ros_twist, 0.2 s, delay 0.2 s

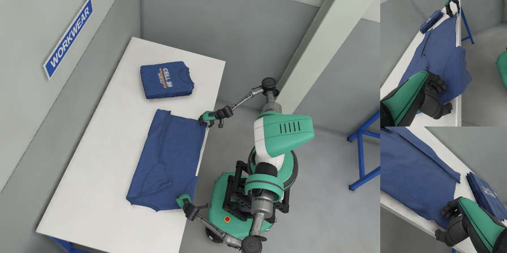R 434 -256 836, 0 0 -100, 100 -1 0, 36, tips 15 21 124, 21 72 125, 4 73 125, -12 73 122, -28 75 109. L 431 311 836, 0 1 -100, -53 85 1, 36, tips 15 -21 124, 21 -71 125, 4 -72 125, -12 -73 121, -28 -75 109. Base. Camera 477 905 2623, 3 -53 -85, -96 -24 12

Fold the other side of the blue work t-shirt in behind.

right_twist: {linear: {x: 0.000, y: 0.002, z: -0.004}, angular: {x: 0.00, y: 0.00, z: 0.00}}
right_gripper: {position: 0.036}
right_thumb: {thumb_x: 0.000, thumb_y: 0.000, thumb_z: 0.000}
right_index: {index_x: 0.000, index_y: 0.000, index_z: 0.000}
right_middle: {middle_x: 0.000, middle_y: 0.000, middle_z: 0.000}
right_ring: {ring_x: 0.000, ring_y: 0.000, ring_z: 0.000}
right_little: {little_x: 0.000, little_y: 0.000, little_z: 0.000}
left_twist: {linear: {x: 0.000, y: 0.000, z: 0.000}, angular: {x: 0.00, y: 0.00, z: 0.00}}
left_gripper: {position: 0.036}
left_thumb: {thumb_x: 0.000, thumb_y: 0.000, thumb_z: 0.000}
left_index: {index_x: 0.000, index_y: -0.006, index_z: 0.001}
left_middle: {middle_x: 0.000, middle_y: 0.000, middle_z: 0.000}
left_ring: {ring_x: 0.000, ring_y: 0.000, ring_z: 0.000}
left_little: {little_x: 0.000, little_y: 0.000, little_z: 0.000}
cmd_vel: {linear: {x: 0.000, y: 0.000}, angular: {z: 0.00}}
